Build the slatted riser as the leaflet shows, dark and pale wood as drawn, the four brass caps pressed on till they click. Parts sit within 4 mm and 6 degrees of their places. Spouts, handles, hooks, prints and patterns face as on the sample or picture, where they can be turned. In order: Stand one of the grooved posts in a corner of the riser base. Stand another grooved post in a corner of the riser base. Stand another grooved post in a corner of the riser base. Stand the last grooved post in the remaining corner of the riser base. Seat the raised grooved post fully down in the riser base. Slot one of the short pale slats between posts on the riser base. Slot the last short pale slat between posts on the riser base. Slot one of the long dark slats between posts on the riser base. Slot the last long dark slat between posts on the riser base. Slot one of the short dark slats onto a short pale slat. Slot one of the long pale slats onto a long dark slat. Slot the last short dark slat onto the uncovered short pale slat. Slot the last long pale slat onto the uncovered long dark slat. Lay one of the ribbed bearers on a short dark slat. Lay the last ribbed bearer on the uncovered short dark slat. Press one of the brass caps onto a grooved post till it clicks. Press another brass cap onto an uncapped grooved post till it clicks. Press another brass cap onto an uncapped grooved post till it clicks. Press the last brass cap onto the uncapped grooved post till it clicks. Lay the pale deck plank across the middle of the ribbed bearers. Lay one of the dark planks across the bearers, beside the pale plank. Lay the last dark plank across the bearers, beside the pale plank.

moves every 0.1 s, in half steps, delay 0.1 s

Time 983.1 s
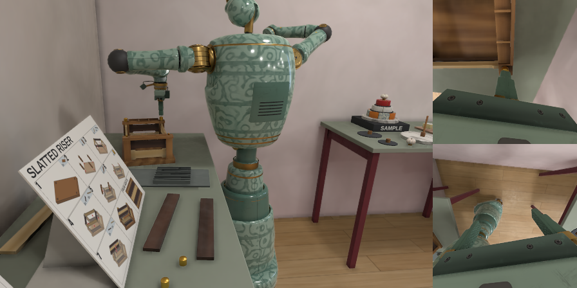C518 R576532712499600499590501544110e639476678 L430583626500600500494500600000e403516559

L502520499
L502524499
L500526500
L499530498
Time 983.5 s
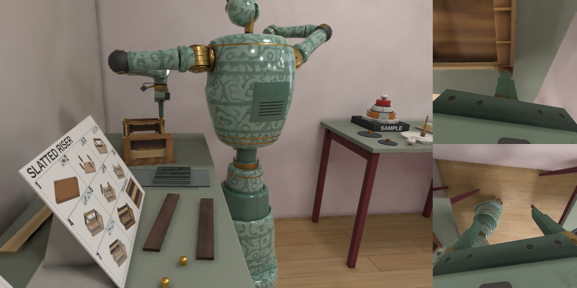C518 R576532712499600500590501544110e639476678 L430585626500600501494499600000e403516559

L499532498
hold
hold
L497524499
L497512499
